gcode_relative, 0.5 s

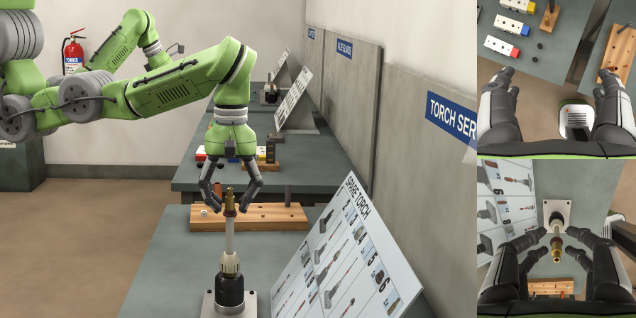R 462 -525 1019, 0 0 -100, -96 28 0, 30, tips 18 -23 147, 18 23 147, -18 22 146, -18 -23 147. L 535 273 1095, 46 0 -89, 0 -100 0, 126, tips 18 74 147, 18 -74 147, -18 -74 147, -18 74 147. Base. Camera 177 -1447 1363, 30 92 -26, 95 -31 1

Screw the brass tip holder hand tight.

T1 G91 G1 X15.9 Y4.9 Z0.2 A0.0 B0.1 C55.0 S30.2
